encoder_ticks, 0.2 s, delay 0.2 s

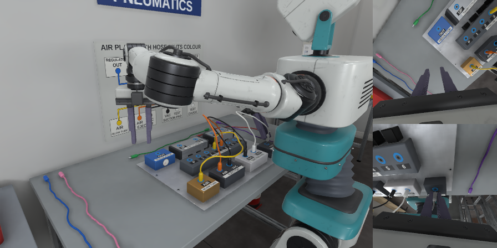R joints 83 43 -93 111 -60 89 -96, 262 -119 76, -59 17 -79, -29 -96 1, 13. L joints 129 73 -121 101 -78 95 -15, 419 421 171, 0 0 -100, -65 -76 0, 36. Torso joints 372. Base. Camera -167 799 462, 67 -66 -33, -70 -71 1
2992,2532,993,3316,1366,3058,959,13,3520,2875,669,3195,1161,3124,1872,36,372,0,0,2048

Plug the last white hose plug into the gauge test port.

2980,2530,988,3312,1354,3050,953,0,3520,2875,669,3194,1161,3124,1872,36,372,0,0,2048
